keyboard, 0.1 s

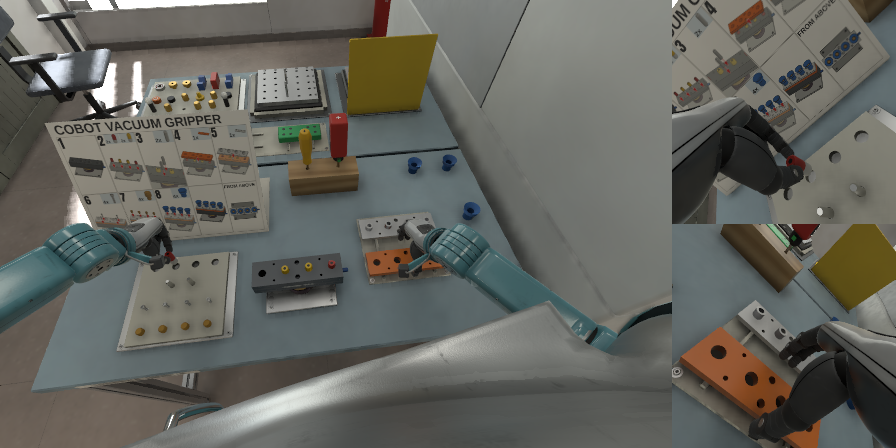R 172 623 339, 0 100 0, -12 0 99, 80, tips 15 -1 125, 24 94 125, 6 94 125. L -373 589 320, 0 100 0, 13 0 -99, 4, tips 15 -32 124, 16 -59 126, 7 -44 70. Base. Head -17 56. Camera 673, 0 83 56, 100 0 0

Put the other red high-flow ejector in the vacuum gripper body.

L> d20 r7 s4 x4
